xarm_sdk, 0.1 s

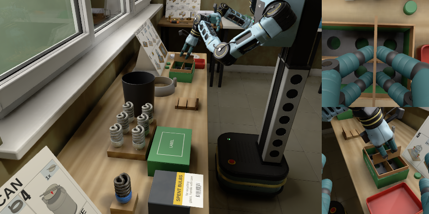R 357 -246 1019, 40 86 -30, 91 -43 0, 112, tips 19 -66 131, 19 66 131, -19 66 131, -19 -66 131. L 487 -70 879, 40 0 -92, -3 -100 -2, 0, tips 19 6 130, 19 -7 130, -19 -7 130, -19 6 131. Base. Camera 402 1391 1373, 13 -85 -51, -99 -15 0
right.set_servo_cartesian([356.5, -245.8, 1019.1, -179.9, -72.3, 64.8])
right.set_gripper_position(850)
right.move_thumb(18.6, -65.9, 131.1)
right.move_index(18.6, 65.8, 131.2)
right.move_middle(-18.6, 65.8, 131.2)
right.move_ring(-18.6, -65.8, 131.2)
left.set_servo_cartesian([487.0, -69.6, 879.3, -178.9, -23.5, -2.4])
left.set_gripper_position(0)
left.move_thumb(18.6, 6.3, 129.5)
left.move_index(18.6, -6.9, 130.2)
left.move_middle(-18.6, -7.4, 130.4)
left.move_ring(-18.6, 5.8, 130.7)
base.move(0.0, 0.0, 0.0)

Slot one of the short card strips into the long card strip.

right.set_servo_cartesian([356.4, -245.8, 1019.1, -180.0, -72.2, 64.8])
right.move_thumb(18.6, -65.8, 131.2)
right.move_index(18.6, 65.7, 131.2)
right.move_middle(-18.6, 65.7, 131.2)
right.move_ring(-18.6, -65.7, 131.2)
left.set_servo_cartesian([486.5, -69.6, 874.6, -178.8, -21.4, -2.4])
left.set_gripper_position(1)
left.move_thumb(18.6, -6.0, 123.0)
left.move_index(18.6, 14.6, 117.7)
left.move_middle(-18.6, 15.2, 117.4)
left.move_ring(-18.6, -16.9, 117.6)
